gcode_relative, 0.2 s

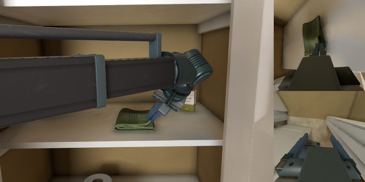R 793 -169 784, 0 0 -100, 0 -100 0, 80. L 475 790 860, -37 64 -68, 85 -8 -53, 3. Camera 432 131 1065, 0 98 -18, 100 0 -1

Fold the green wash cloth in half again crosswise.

T2 G91 G1 X0.7 Y-0.4 Z1.6 A1.9 B-2.3 C-1.0 S14.5
